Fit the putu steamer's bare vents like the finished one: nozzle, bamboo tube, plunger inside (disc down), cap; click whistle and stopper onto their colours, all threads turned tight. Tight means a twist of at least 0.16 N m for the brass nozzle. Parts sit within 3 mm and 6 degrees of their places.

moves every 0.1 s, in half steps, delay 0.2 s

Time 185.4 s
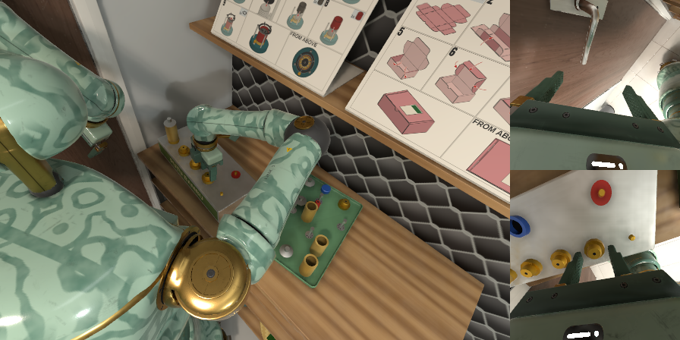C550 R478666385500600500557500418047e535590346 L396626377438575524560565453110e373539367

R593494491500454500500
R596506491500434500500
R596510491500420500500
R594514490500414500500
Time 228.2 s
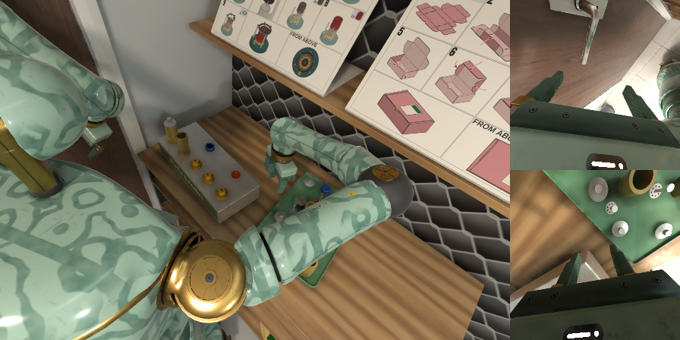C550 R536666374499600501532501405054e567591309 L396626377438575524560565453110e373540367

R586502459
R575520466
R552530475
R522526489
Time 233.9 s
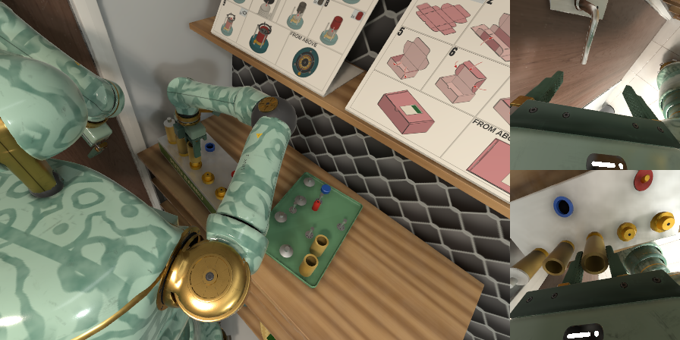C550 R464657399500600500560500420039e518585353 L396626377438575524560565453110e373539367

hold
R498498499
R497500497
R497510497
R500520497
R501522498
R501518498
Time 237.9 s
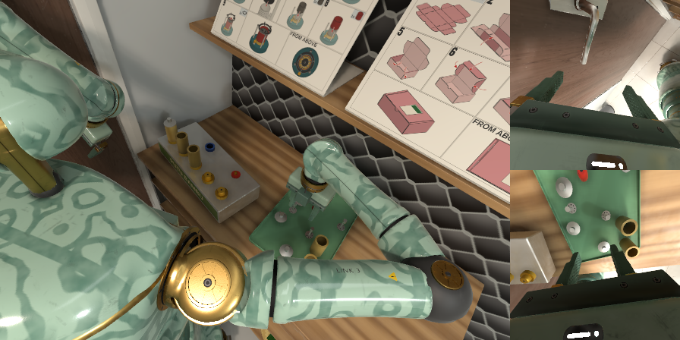C550 R548656344499600501577501436054e572596278 L396626377438575524560565453110e373540367

R557554459498498499500
R534554474
R515540489
R504522495
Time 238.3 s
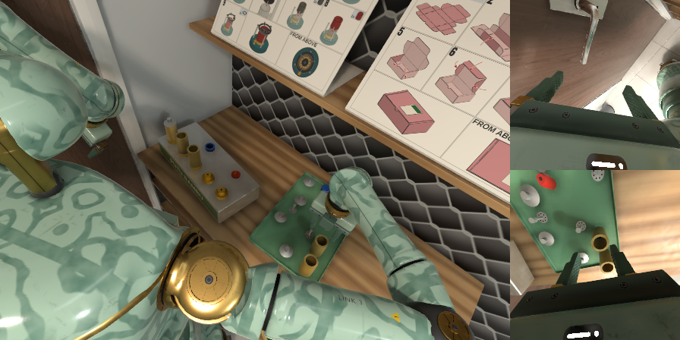C550 R562667334499600500578501438054e571602263 L396626377438575524560565453110e373540367

R500508500
hold
hold
hold
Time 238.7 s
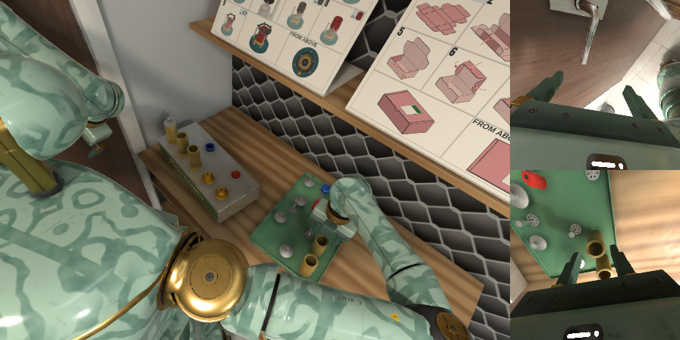C550 R564671333499600500579501438054e570603262 L396626377438575524560565453110e373539367

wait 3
R500518497
R500538497
R501548498
R498546499
R498534499
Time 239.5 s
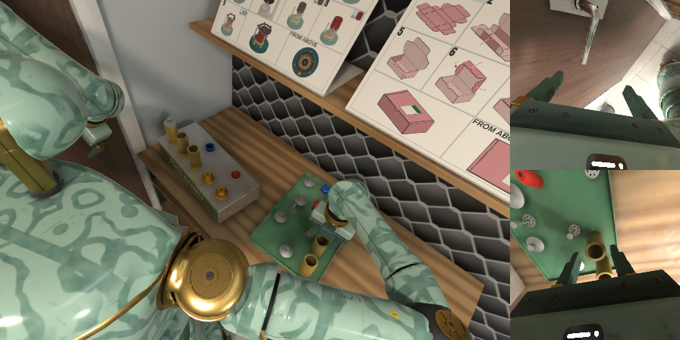C550 R564675333499600500578501438054e571604263 L396626377438575524560565453110e373539367

R500520500
R500510497
hold
hold
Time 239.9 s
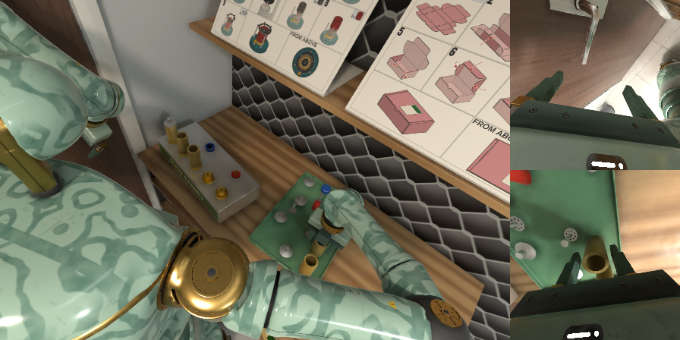C550 R564683333499600500578501438054e571604265 L396626377438575524560565453110e373539367

R500498500
R500498500500500500460
R500498500500500500460
R500498500500500500460
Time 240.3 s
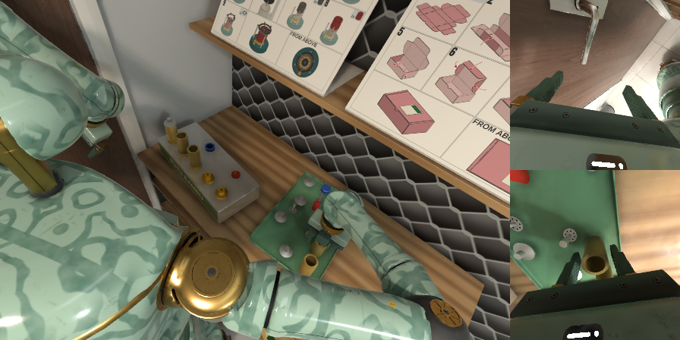C550 R564683333499600500578501438043e571604265 L396626377438575524560565453110e373539367

R500498500500500500490
R499496502500500500490
R497478500500500500490
R492456504
R472440515
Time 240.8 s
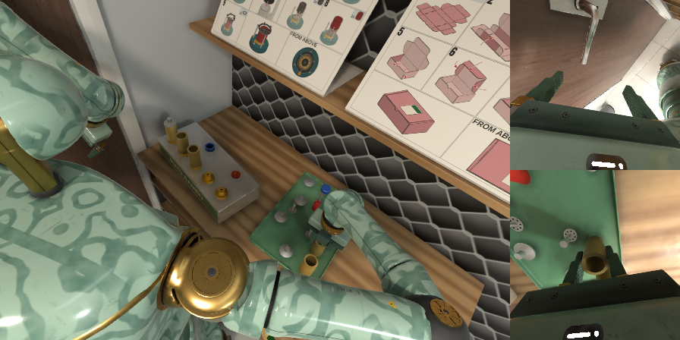C550 R564683333499600500578501438038e571604265 L396626377438575524560565453110e373540367

R449436530
R430442544498502499500
R419454547e511470569
R415462549500502500500e506464578
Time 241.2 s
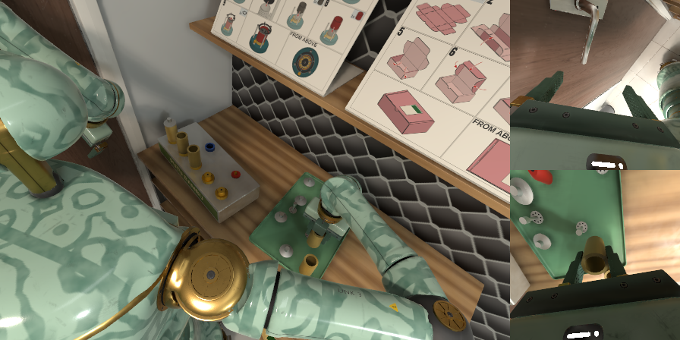C550 R558672336500600500578501438038e571602267 L396626377438575524560565453110e373539367

R416466548502504501500e498464584
R412468550
R414470551500504500500
R413472552500504500500
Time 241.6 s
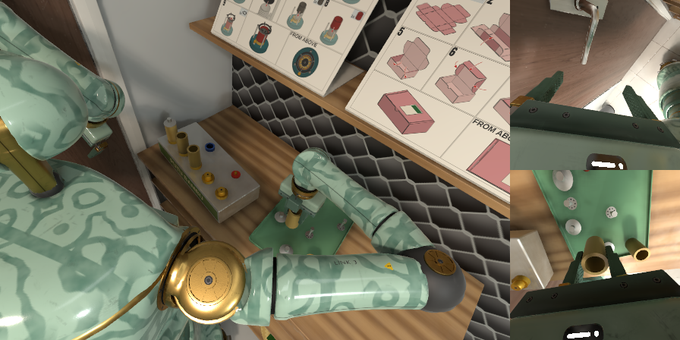C550 R540663347500600500577500436038e572596284 L396626377438575524560565453110e373540367

R414474551502504501500
R411472551502504501500
R411472551502504501500
R413472552
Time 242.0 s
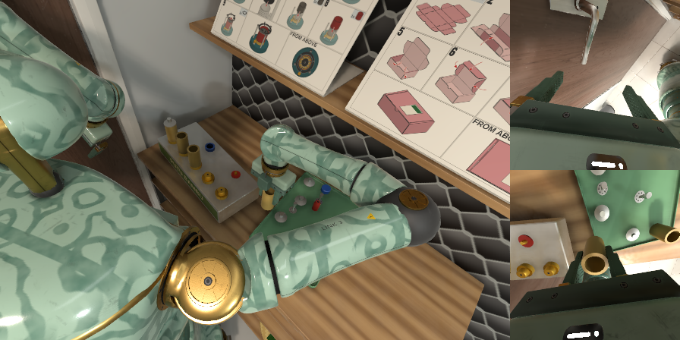C550 R521657358501600500575499434038e568588305 L396626377438575524560565453110e373539367

R413474552502504501500
R413476552502504501500
R411480551502504501500
R411488551
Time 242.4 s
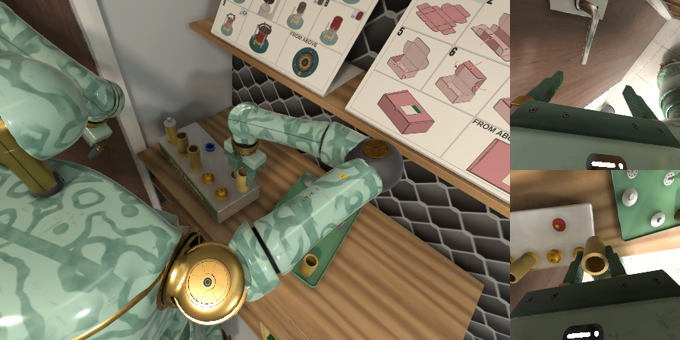C550 R502651369500600500573500432038e556580324 L396626377438575524560565453110e373539367

R414502551502502501500
R429526542
R449542530
R476540517
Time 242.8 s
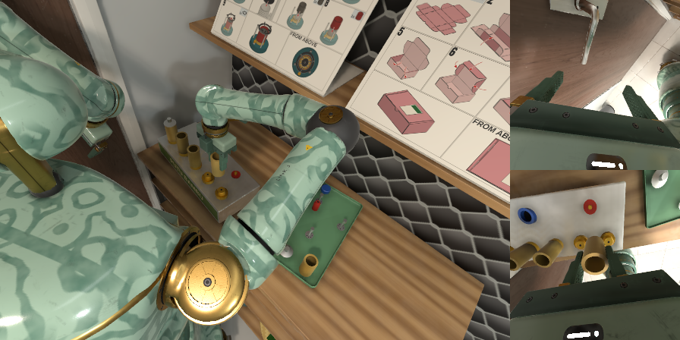C550 R483649380500600500572500430038e540577339 L396626377438575524560565453110e373539367

R495530506
R500516500
hold
hold
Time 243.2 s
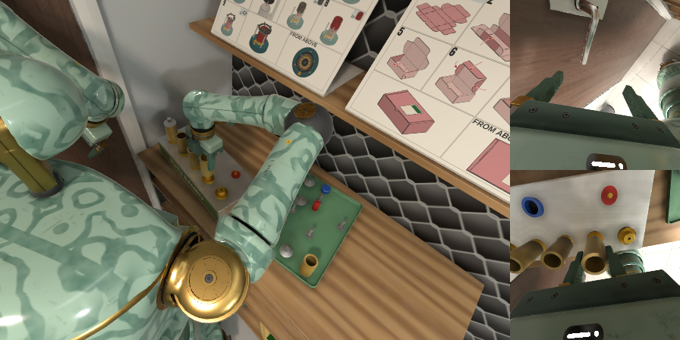C550 R476657384500600500572500430038e534582345 L396626377438575524560565453110e373540367

hold
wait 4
R501502498
R501510498
R501520498
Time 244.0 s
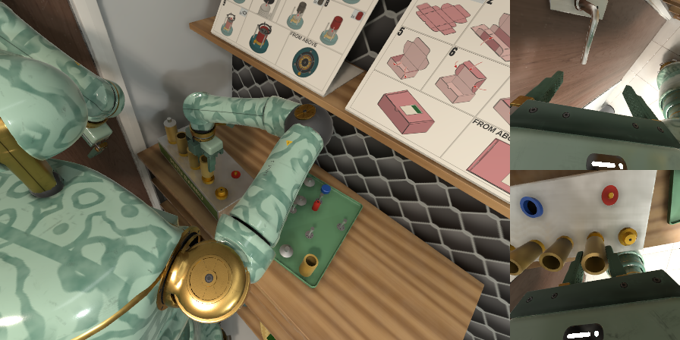C550 R476658384500600500572500430038e534583346 L396626377438575524560565453110e373540367

R498522499
R498518499
hold
R501502498
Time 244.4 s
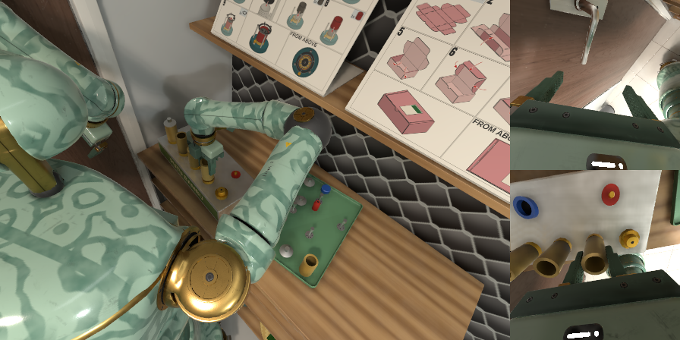C550 R476662384500600500572500430038e534585346 L396626377438575524560565453110e373540367

hold
hold
R498500499500500500516
hold
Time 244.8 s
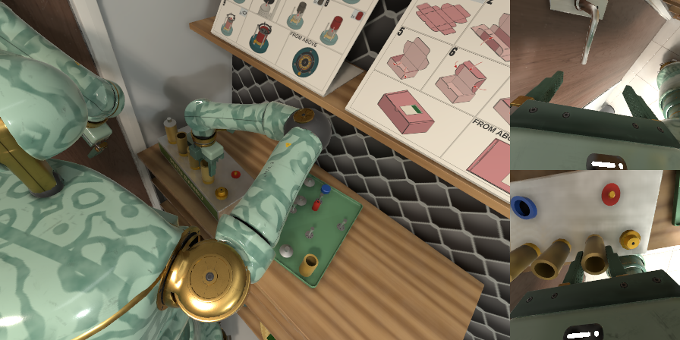C550 R476662384500600500572501430038e534586346 L396626377438575524560565453110e373540367

hold
hold
R500494500
R500474500
R501448498
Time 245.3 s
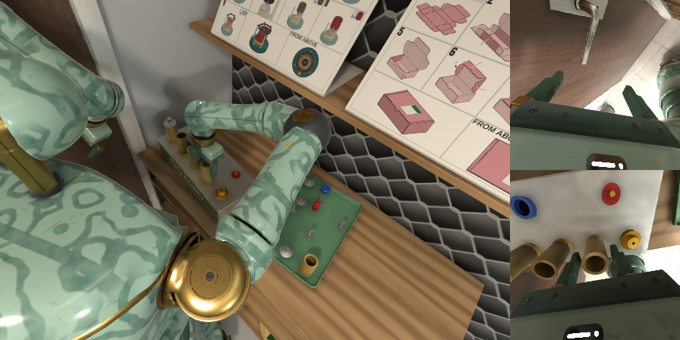C550 R476663384500600500572501430054e534586346 L396626377438575524560565453110e373540367

R507420495
R517408486
R542426465
R567452444498498499500
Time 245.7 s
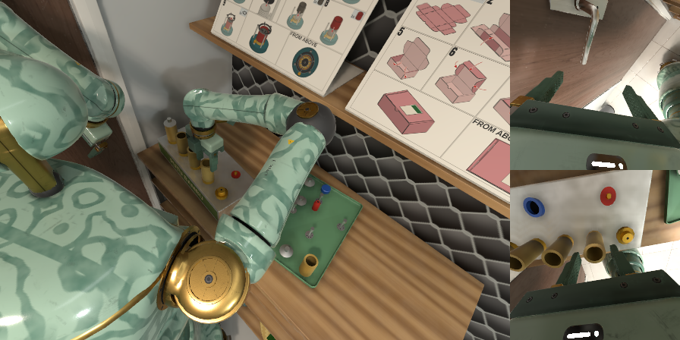C550 R477650384499600501572501430054e536576342 L396626377438575524560565453110e373540367

R582482433498496499500
R585504428497494500500
R587516426497494500500
R584522427498494499500
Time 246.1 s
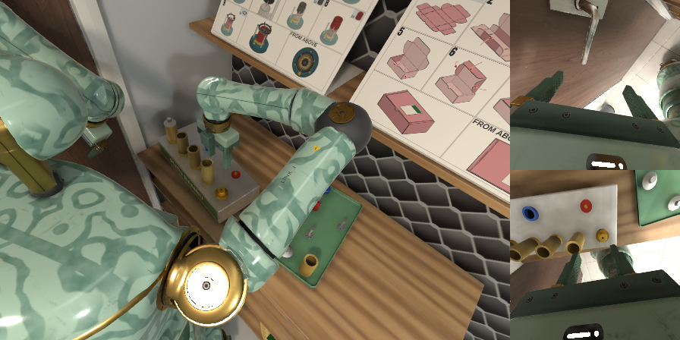C550 R491641372500600501573501432054e551573327 L396626377438575524560565453110e373540367

R582524425500494500500
R584524424500494500500
R585526425498494499500
R584526427498494499500
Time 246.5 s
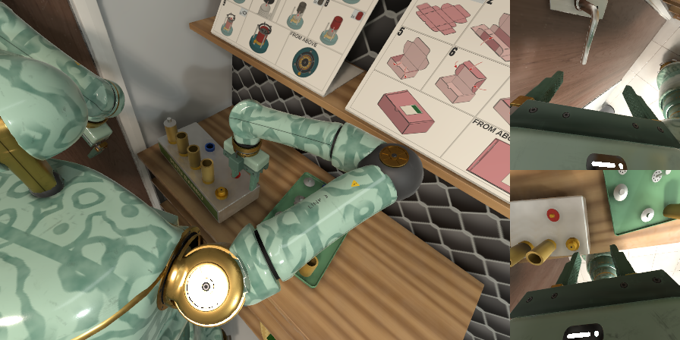C550 R510646356499600501576501435054e565580306 L396626377438575524560565453110e373540367

R584526427498494499500
R581528427498494499500
R582530425498496499500
R582532425498496499500
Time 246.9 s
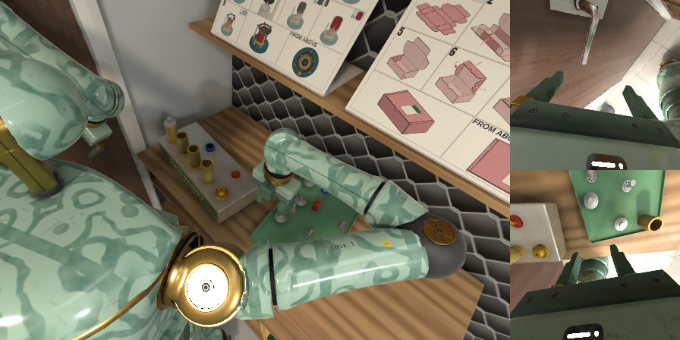C550 R525650343499600501579501438054e571589286 L396626377438575524560565453110e373540367

R580536428498496499500
R577544432498496499500
R566556443
R548564454
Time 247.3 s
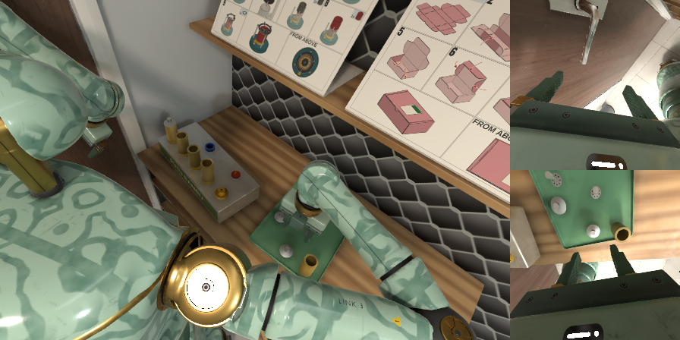C550 R545658326499600501581502441054e568606254 L396626377438575524560565453110e373540367

R526554475
R510536490
R503516497498500499500
hold
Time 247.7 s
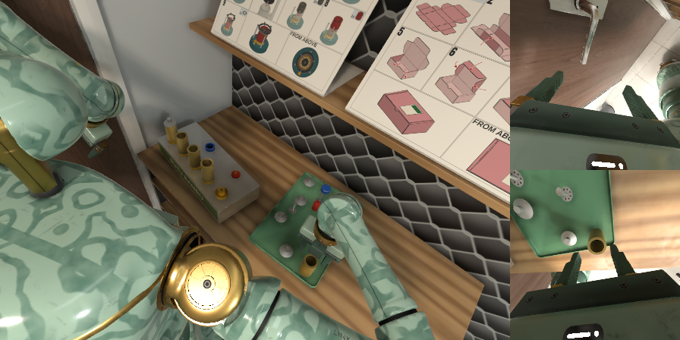C550 R553669318499600501581501442054e564610246 L396626377438575524560565453110e373540367

R498500499
hold
hold
hold
hold
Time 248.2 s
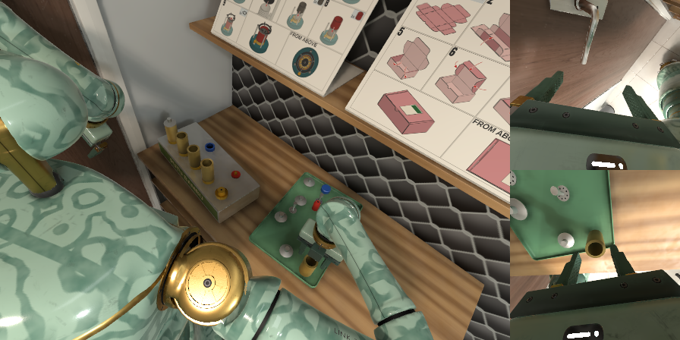C550 R553671318500600500581500442054e564610246 L396626377438575524560565453110e373540367

R500518500
R502538501
R503548500e507488511
R501546498e507486514
R498534499e507488511
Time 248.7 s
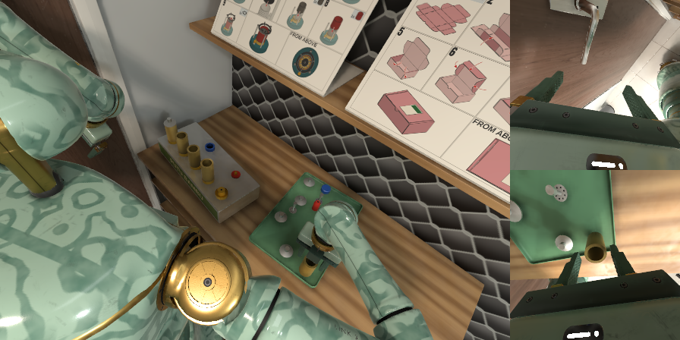C550 R554677318500600500581500442054e565610247 L396626377438575524560565453110e373540367

R498520499
R498508499
R500502500
hold
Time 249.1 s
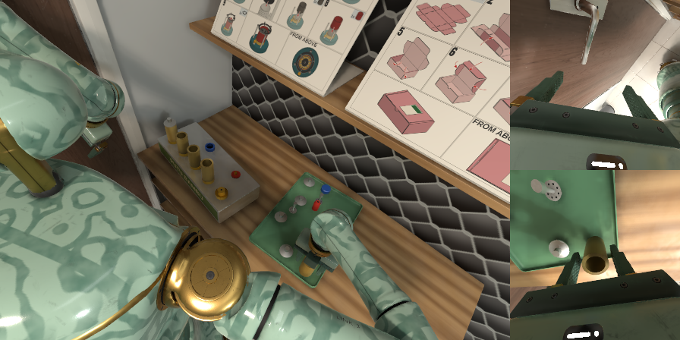C550 R554684318500600500581500442054e566607250 L396626377438575524560565453110e373539367

hold
R498500499500500500460
R498500499500500500460
R500498500500500500460
R500498500500500500490
R500494500500500500490
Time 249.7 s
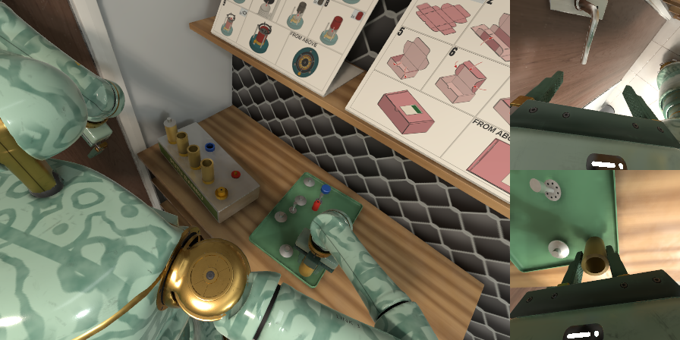C550 R554684318500600500581500442038e566607250 L396626377438575524560565453110e373539367

R497476500500500500490
R492454506
R471438523500502500500
R450432539
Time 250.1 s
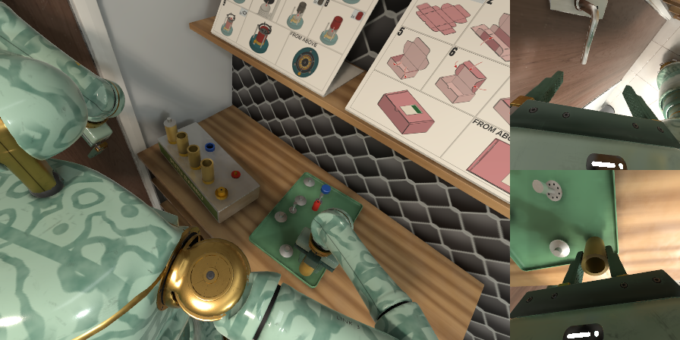C550 R553680318500600500581501442038e566607249 L396626377438575524560565453110e373539367

R434438552500502500500
R428448559500504500500
R423454561500504500500
R419458563500504500500
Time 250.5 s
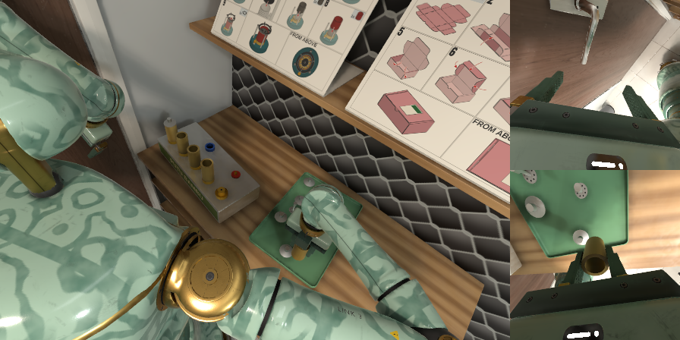C550 R544668326500600500581500441038e569604258 L396626377438575524560565453110e373539367

R417462563500504500500e502456626
R418464565500506503500e489450623
R418464565500506503500
R419466563502504501500
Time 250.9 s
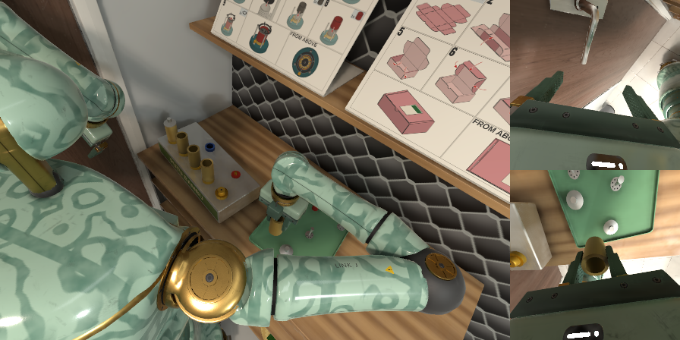C550 R525658341501600500578499438038e572593291 L396626377438575524560565453110e373540367

R418468565502504501500
R417470566502504501500
R416478568502504501500
R418492567
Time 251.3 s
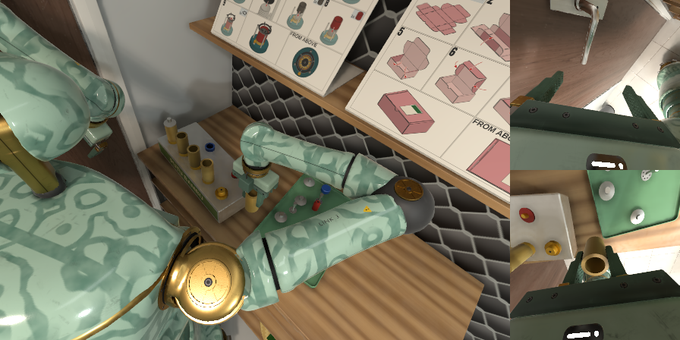C550 R509652353500600500576500435038e565585309 L396626377438575524560565453110e373540366

R429518558
R445540545
R471542525
R492532509
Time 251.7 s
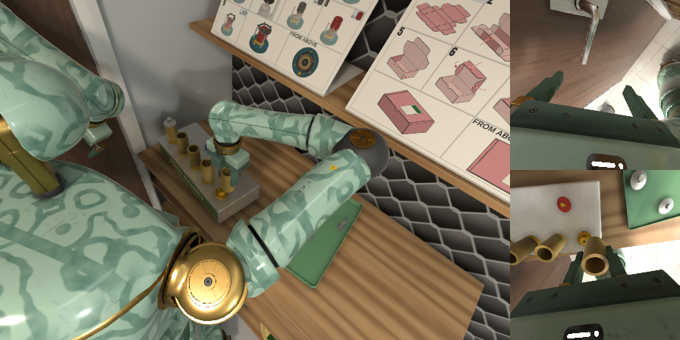C550 R492650366500600499575499434038e552581329 L396626377438575524560565453110e373540366

R500516500
hold
R500500500
hold
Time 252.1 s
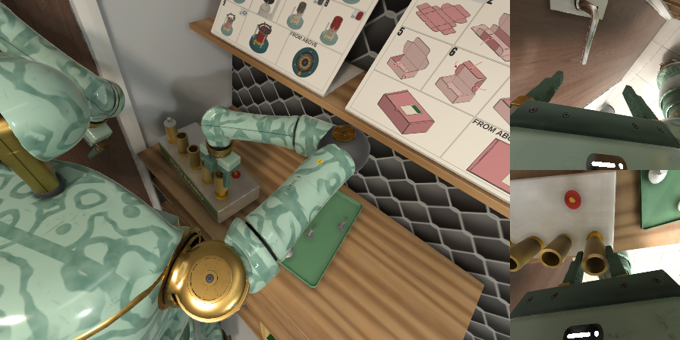C550 R488657370499600500575501434038e549585334 L396626377438575524560565453110e373540366

hold
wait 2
R503500500
R503502500
R501508498
